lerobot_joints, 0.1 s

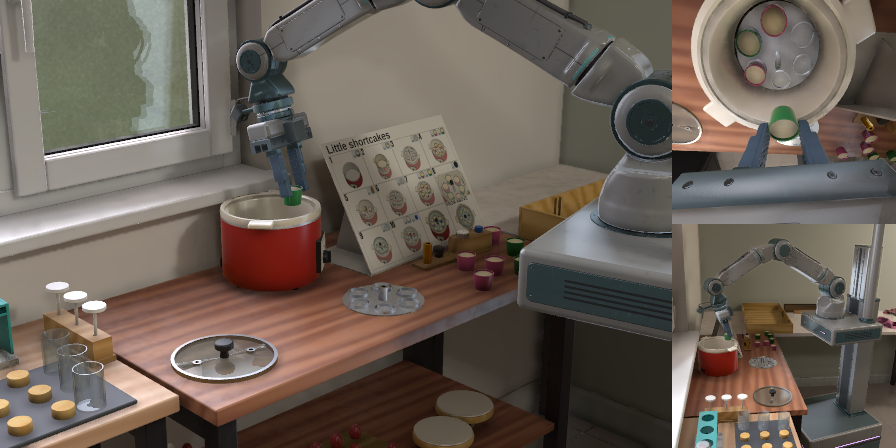R joints -8 55 0 67 2 75 10, 642 91 857, -28 1 -96, -5 -100 1, 34. Torso joints 483. Base. Camera -368 1485 1343, 53 -79 -31, -83 -55 -1
{"j1.pos": -7.7, "j2.pos": 54.7, "j3.pos": 0.3, "j4.pos": 66.7, "j5.pos": 2.4, "j6.pos": 74.7, "j7.pos": 9.7, "grip.pos": 31, "t1.pos": 482.7, "forward.pos": 0.0, "left.pos": 0.0, "turn_left.pos": 0.0}

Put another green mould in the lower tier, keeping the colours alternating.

{"j1.pos": -7.8, "j2.pos": 55.4, "j3.pos": 0.3, "j4.pos": 66.9, "j5.pos": 2.4, "j6.pos": 73.8, "j7.pos": 9.7, "grip.pos": 29, "t1.pos": 482.7, "forward.pos": 0.0, "left.pos": 0.0, "turn_left.pos": 0.0}
